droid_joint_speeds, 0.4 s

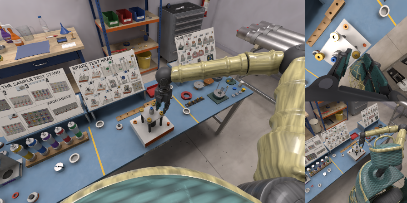R joints 97 55 67 121 -95 -74 114, 619 -225 253, 0 0 -100, -74 -67 0, 35. Torso joints 847. Head -16 48. Camera 126 -23 894, 64 -19 -74, -28 -96 0

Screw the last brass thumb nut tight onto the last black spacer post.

[0.22, 0.16, 0.11, 0.05, 0.24, -0.22, -0.15, 0.38, -0.001, 0.00, 0.00]
